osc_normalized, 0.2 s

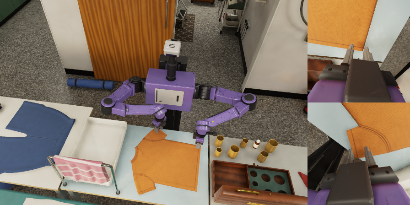R 271 -46 845, 0 0 -100, 82 -58 0, 36. L 357 234 845, 0 0 -100, -100 6 0, 32. Base. Camera 1273 44 2215, -67 -9 -73, -14 99 1

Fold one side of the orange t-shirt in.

[0.000, 0.000, 0.000, 0.000, 0.000, 0.000, 0.24, 0.000, 0.000, 0.000, 0.000, 0.000, 0.000, 0.33, 0.000, 0.000, 0.000]
